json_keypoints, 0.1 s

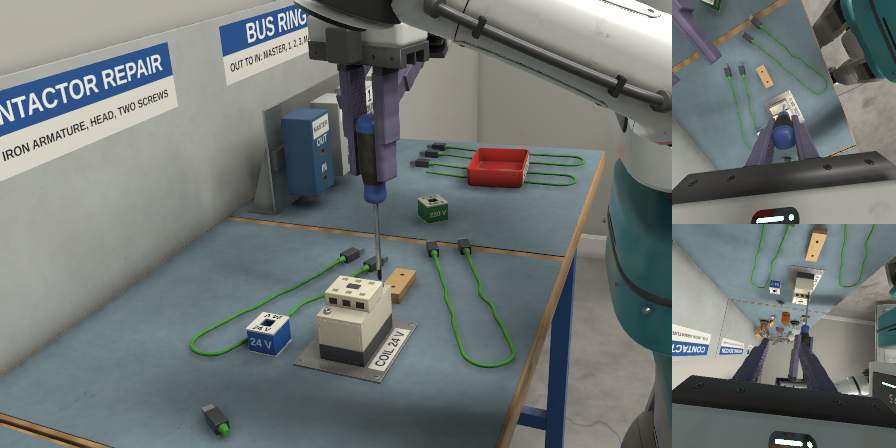R 431 -145 259, 17 89 -42, -98 19 0, 55. L 394 -1 218, 0 0 -100, -88 48 0, 29. Base. Camera 218 734 478, 27 -88 -40, -96 -26 -7
{"right": {"points": [409.8, -252.2, 310.1, 467.7, -152.7, 259.4, 393.6, -138.2, 259.5]}, "left": {"points": [394.3, -1.1, 338.5, 372.9, 10.3, 218.4, 415.8, -13.0, 218.5]}, "base": [0.0, 0.0, 0.000]}

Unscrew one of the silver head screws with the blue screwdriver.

{"right": {"points": [409.6, -252.2, 310.0, 467.5, -152.7, 259.3, 393.5, -138.2, 259.4]}, "left": {"points": [394.4, -1.1, 338.5, 388.9, 7.0, 218.5, 399.8, -9.7, 218.5]}, "base": [0.1, 0.0, 0.000]}
